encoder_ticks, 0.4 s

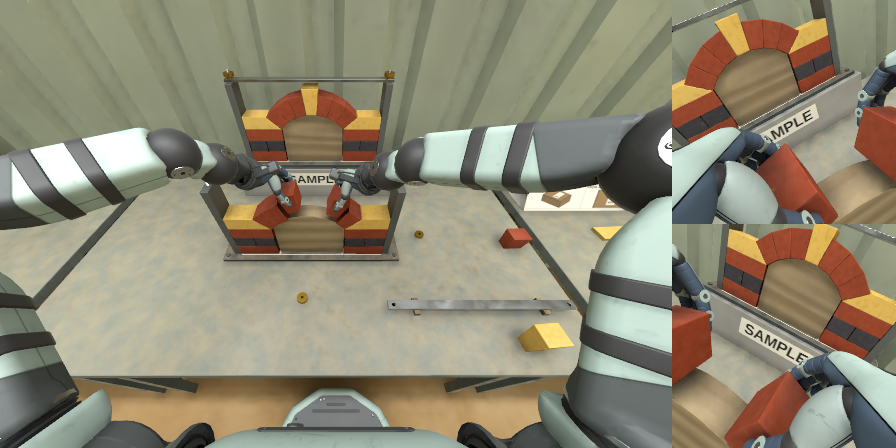R joints 140 13 40 100 20 -4 11, 569 -3 219, 0 46 -89, 100 0 0, 52, tips 13 5 105, 17 70 106, 3 70 105, -10 70 102. L joints 133 41 57 103 40 -5 -12, 567 116 234, 0 -46 -89, -100 0 0, 53, tips 12 -7 105, 18 -72 105, 3 -73 105, -10 -73 102. Torso joints 723. Base. Head 0 48. Camera 134 1 604, 67 0 -74, 0 -100 0
3639,2202,2501,3191,2272,2008,2178,52,13,5,105,17,70,106,3,70,105,-10,70,102,3556,2509,2692,3224,2498,1992,1910,53,12,-7,105,18,-72,105,3,-73,105,-10,-73,102,723,0,0,2048,2047,2593

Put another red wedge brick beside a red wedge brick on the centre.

3615,2204,2494,3204,2253,2044,2170,38,13,13,105,17,66,105,3,68,105,-10,69,102,3539,2508,2678,3231,2484,2005,1892,39,12,-13,105,18,-69,105,3,-71,105,-10,-72,102,723,0,0,2048,2047,2593
